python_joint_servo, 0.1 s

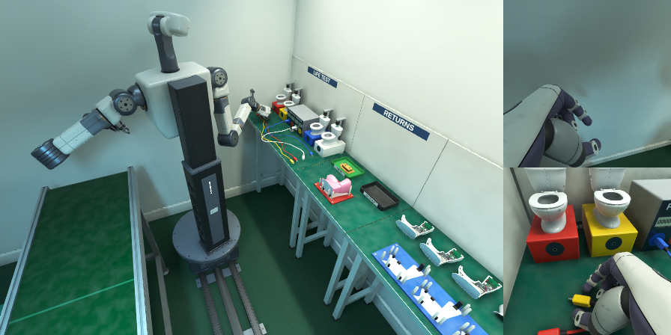R joints -11 -1 61 114 -19 -68 86, 204 -663 16, 43 -37 -82, -65 -76 0, 16, tips 15 24 124, 15 67 125, 7 43 71, -10 41 62, -22 40 55. L joints -9 69 -12 131 67 -39 40, 400 202 125, -10 -57 -82, -98 17 0, 12, tips 15 -28 124, 15 -65 125, 6 -44 74, -10 -40 66, -22 -39 59. Torso joints 724. Base. Camera -1088 403 894, 63 -46 -63, -60 -80 -2
right.servo_j([-0.184, -0.012, 1.071, 1.988, -0.330, -1.180, 1.503])
right.gripper.move(0.016)
right.move_thumb(0.015, 0.024, 0.124)
right.move_index(0.015, 0.067, 0.125)
right.move_middle(0.007, 0.043, 0.071)
right.move_ring(-0.010, 0.041, 0.062)
right.move_little(-0.022, 0.040, 0.055)
left.servo_j([-0.166, 1.209, -0.207, 2.281, 1.174, -0.683, 0.706])
left.gripper.move(0.012)
left.move_thumb(0.015, -0.028, 0.124)
left.move_index(0.015, -0.065, 0.125)
left.move_middle(0.006, -0.044, 0.074)
left.move_ring(-0.010, -0.040, 0.066)
left.move_little(-0.022, -0.039, 0.059)
torso.move(0.724)
base.move(0.000, 0.000, 0.000)

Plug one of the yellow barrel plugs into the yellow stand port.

right.servo_j([-0.190, -0.017, 1.073, 2.003, -0.326, -1.186, 1.499])
right.gripper.move(0.012)
right.move_thumb(0.015, 0.028, 0.124)
right.move_index(0.015, 0.066, 0.125)
right.move_middle(0.007, 0.044, 0.073)
right.move_ring(-0.010, 0.041, 0.064)
right.move_little(-0.021, 0.039, 0.059)
left.move_index(0.014, -0.066, 0.125)
left.move_middle(0.006, -0.044, 0.075)
left.move_ring(-0.010, -0.041, 0.067)
left.move_little(-0.021, -0.039, 0.060)
